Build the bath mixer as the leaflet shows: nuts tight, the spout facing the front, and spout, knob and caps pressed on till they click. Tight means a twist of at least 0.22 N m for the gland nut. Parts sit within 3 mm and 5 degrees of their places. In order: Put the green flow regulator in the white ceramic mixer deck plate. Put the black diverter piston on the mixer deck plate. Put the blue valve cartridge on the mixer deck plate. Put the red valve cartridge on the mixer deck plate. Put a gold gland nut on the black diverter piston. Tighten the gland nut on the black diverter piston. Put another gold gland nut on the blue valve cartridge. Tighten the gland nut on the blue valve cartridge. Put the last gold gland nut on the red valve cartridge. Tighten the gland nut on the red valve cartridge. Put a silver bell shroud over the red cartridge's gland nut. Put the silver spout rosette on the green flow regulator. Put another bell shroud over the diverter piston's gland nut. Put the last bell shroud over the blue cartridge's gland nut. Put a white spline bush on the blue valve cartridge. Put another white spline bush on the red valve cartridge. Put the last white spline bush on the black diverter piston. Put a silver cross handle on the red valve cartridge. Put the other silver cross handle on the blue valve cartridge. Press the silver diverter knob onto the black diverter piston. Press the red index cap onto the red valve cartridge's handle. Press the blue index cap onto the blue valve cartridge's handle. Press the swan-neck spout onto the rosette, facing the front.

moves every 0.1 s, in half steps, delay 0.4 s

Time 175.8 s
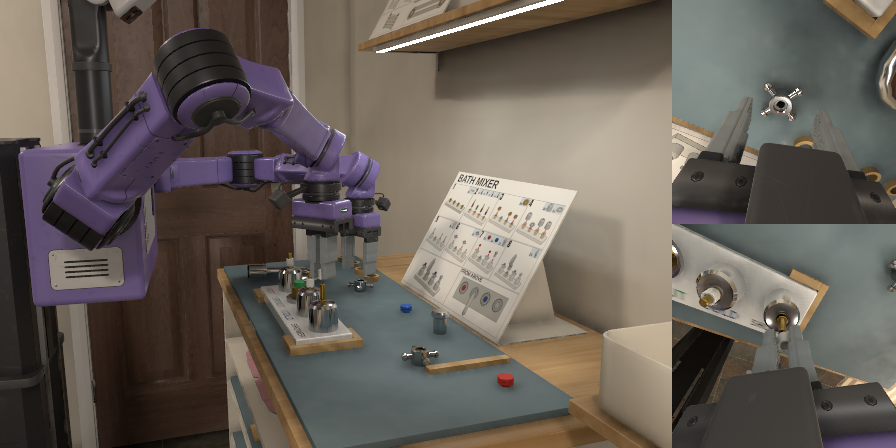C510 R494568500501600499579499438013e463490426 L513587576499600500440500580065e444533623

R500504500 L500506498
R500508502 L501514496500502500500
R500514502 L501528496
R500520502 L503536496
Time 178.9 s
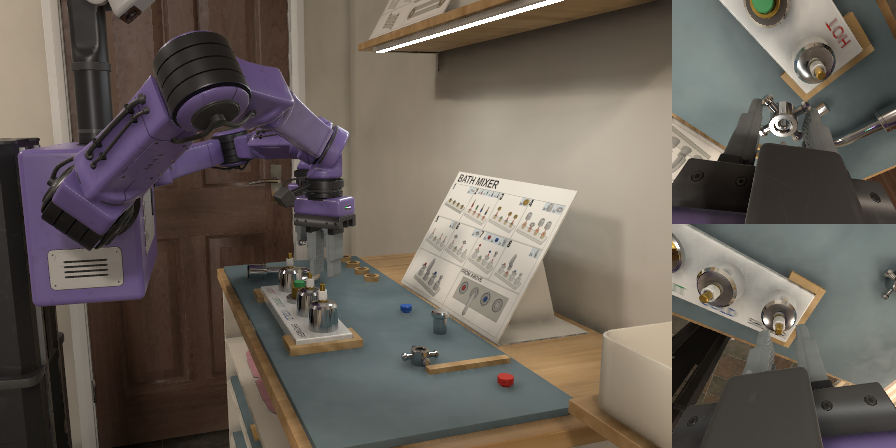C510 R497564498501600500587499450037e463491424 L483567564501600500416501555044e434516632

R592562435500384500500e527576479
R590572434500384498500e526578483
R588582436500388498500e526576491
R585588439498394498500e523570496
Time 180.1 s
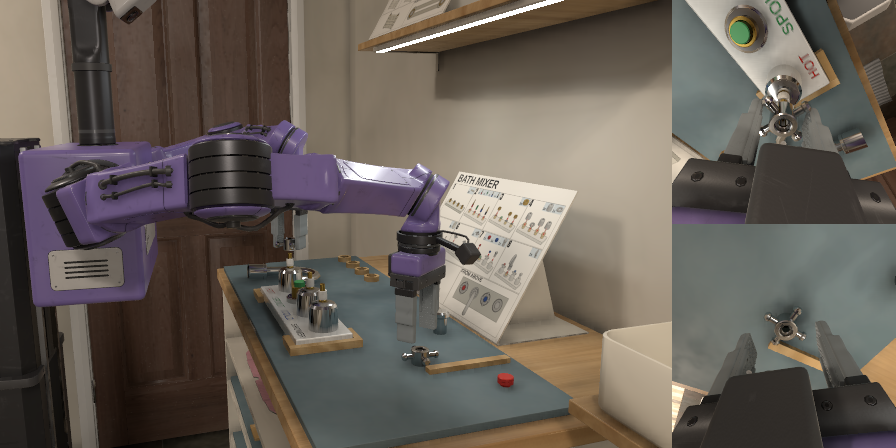C510 R533586474499600500552501585064e472518418 L475568561500600500412500547044e432515633

hold
hold
R500506500500504500500 L500504498500502500500
R498514502500508500500 L500510498
R498526502500510500500 L500518498
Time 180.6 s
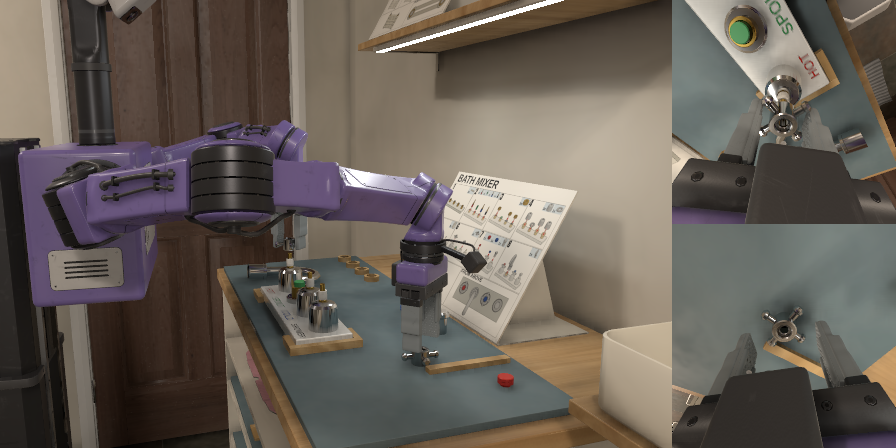C510 R533588473500600500550500586064e472519418 L475568561500600500412500547044e432515633

R498534502 L500524500
R500534502 L500526500
R500530500 L498526500
R500520500 L498524500
R498510500500502500460 L498522500
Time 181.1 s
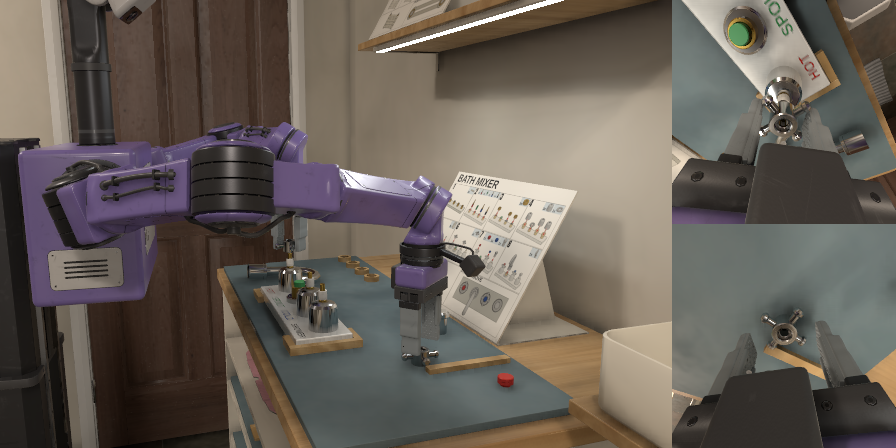C510 R533591474500600500554500584064e472520418 L475570561500600500412500547043e433516633

R500504500500500500460 L500520500
R500500500500500500460 L500518500
R500500500500500500490
R500500500500500500490
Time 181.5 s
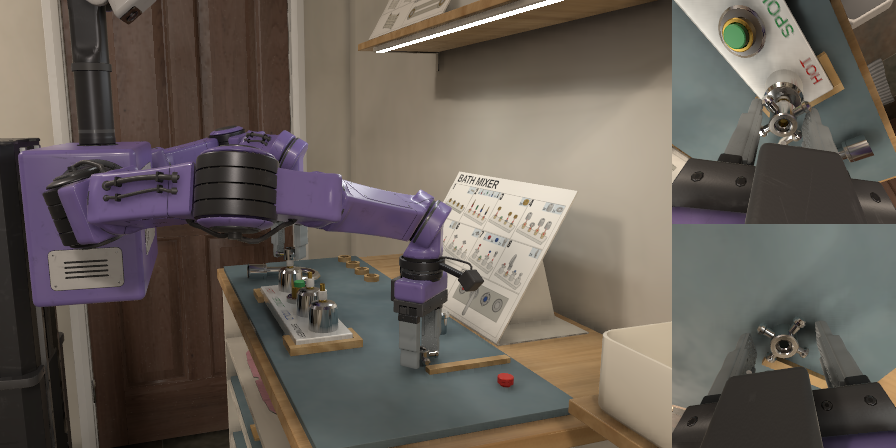C510 R533595474500600500554500584064e473521419 L475574561500600500412500547043e433518633

R500500500500500500490
hold
hold
hold
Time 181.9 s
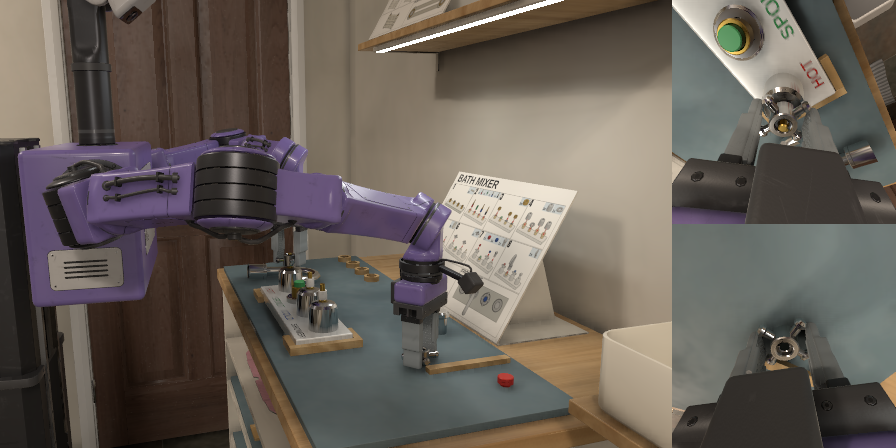C510 R533595474500600500554501584044e473521419 L475577561500600500412500547043e433519634

hold
R500486502 L500502500500500500512
R495470505
R482444519e493482495
R464422536500498500500e491474494 L500496500
R441406562 L498484500e500498500
R423400581500496500500 L500466502
R408404596500494500500 L499432504500502500500
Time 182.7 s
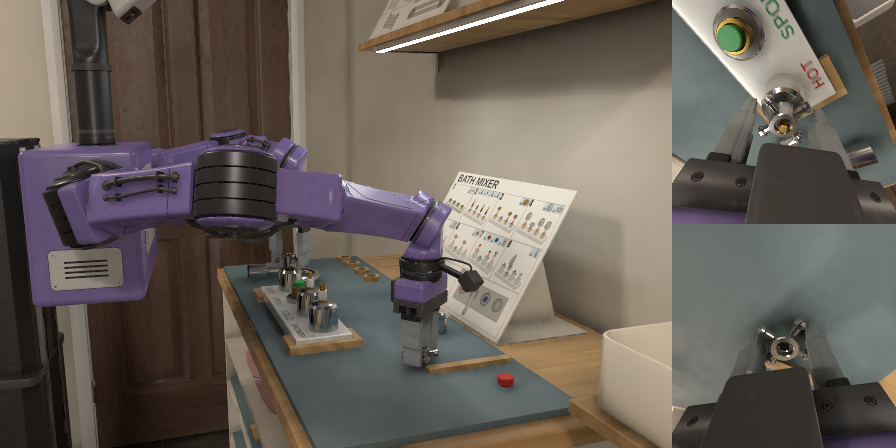C510 R532592474500600500554500584044e472519418 L476577561500600500412500547055e433519634

R400410605 L500402510498504502500
R395420610500494502500 L501386527491514506500e471462513
R390430613500494502500 L502394549484524511488
R387444616500492502500e511448559 L504434582474542519500
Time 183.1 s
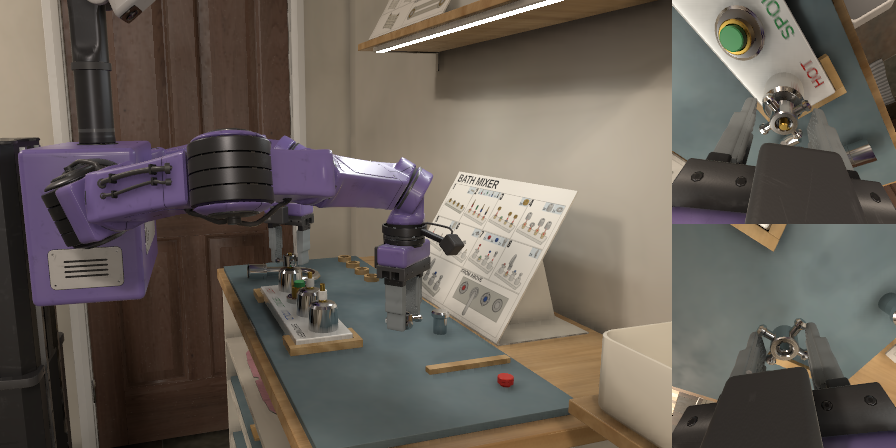C510 R524579483500600500553500585044e471513419 L476574561500600500412500547055e433517634

R389460619502492502500e513454568 L507480611466554528500
R399486608e517468569 L507532630462564535500
R415512589502494502500 L505570638464566540500
R441530560 L502598635470566541500
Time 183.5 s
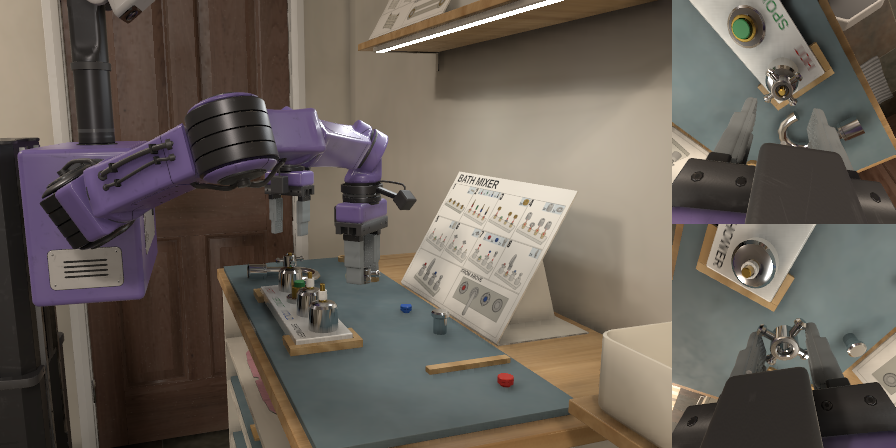C510 R507566501501600500550500586044e472503426 L476557565497600495416500554043e427513637

R467538532 L497612628476562540500
R485528513 L494612611480554537500
L492602592486544532500
L490582563491532523500
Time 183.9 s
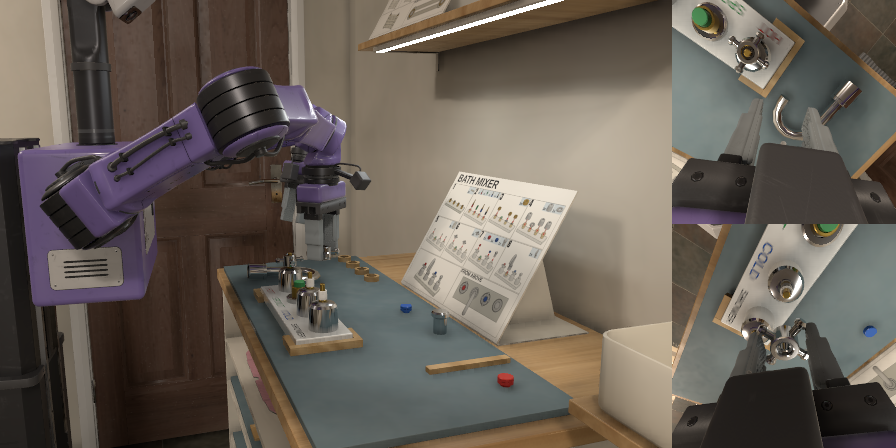C510 R491564517500600500547500588044e474499437 L477562586474594480440500580043e422523642

L488558540497520514500
L490534518
L495516507502504502500
hold
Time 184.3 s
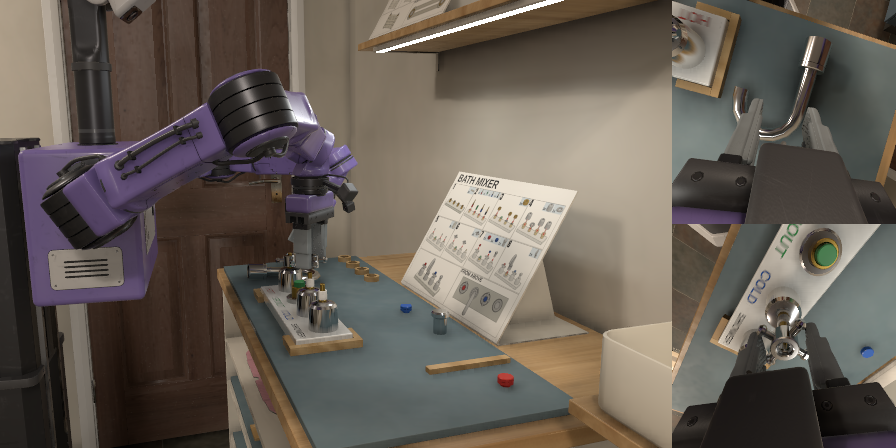C510 R488568520499600500547500588044e475499438 L476579604449584481466501594043e425529641

hold
R500500500
hold
R498502500
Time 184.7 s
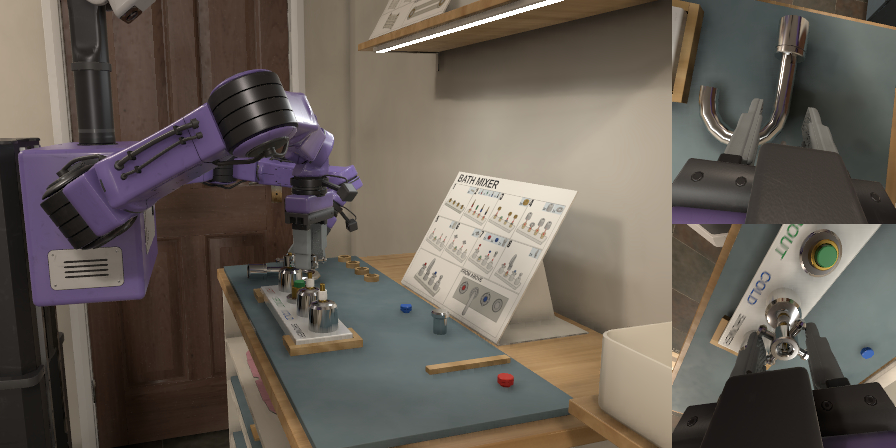C510 R488568520500600500547500588044e475499438 L475585607445582483472500596043e425531641

R498506500500504500500
R496512501
R498520502
R498526500
R500526500
R500526500
